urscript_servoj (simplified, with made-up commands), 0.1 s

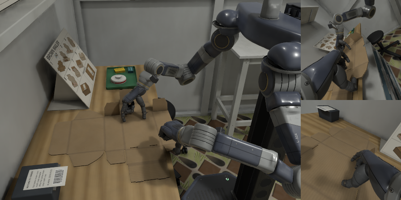R joints 39 39 -65 102 33 -74 40, 515 -63 17, -3 35 -94, 100 9 0, 49, tips 17 2 124, 16 89 125, 6 44 72, -10 41 64, -21 39 57. L joints 81 50 -88 110 95 -66 -60, 401 144 40, 19 -30 -94, -20 92 -33, 37, tips 14 -10 112, 15 -80 113, 6 -43 73, -10 -40 64, -21 -39 58. Torso joints 553. Base. Camera 595 849 678, -14 -84 -53, -99 16 0
right: servoj([0.6774, 0.6859, -1.1394, 1.7746, 0.5780, -1.2829, 0.7054])
right: rq_move(124)
right: set_thumb([0.017, 0.002, 0.124])
right: set_index([0.016, 0.089, 0.125])
right: set_middle([0.006, 0.044, 0.072])
right: set_ring([-0.010, 0.041, 0.064])
right: set_little([-0.021, 0.039, 0.057])
left: servoj([1.4191, 0.8713, -1.5287, 1.9233, 1.6586, -1.1539, -1.0422])
left: rq_move(158)
left: set_thumb([0.014, -0.010, 0.112])
left: set_index([0.015, -0.080, 0.113])
left: set_middle([0.006, -0.043, 0.073])
left: set_ring([-0.010, -0.040, 0.064])
left: set_little([-0.021, -0.039, 0.058])
set_torso([0.553])
set_base([0.000, 0.000, 0.0000])

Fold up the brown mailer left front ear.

right: servoj([0.6840, 0.6620, -1.1577, 1.7634, 0.5549, -1.2650, 0.7005])
right: rq_move(127)
right: set_thumb([0.015, 0.004, 0.125])
right: set_index([0.015, 0.090, 0.125])
right: set_little([-0.021, 0.039, 0.058])
left: servoj([1.2924, 0.9541, -1.4712, 1.9211, 1.6969, -1.1808, -0.9740])
left: rq_move(160)
left: set_thumb([0.016, -0.012, 0.111])
left: set_index([0.015, -0.082, 0.113])
left: set_middle([0.006, -0.044, 0.074])
left: set_ring([-0.010, -0.040, 0.066])
left: set_little([-0.021, -0.039, 0.059])
set_base([0.000, 0.000, -0.0001])
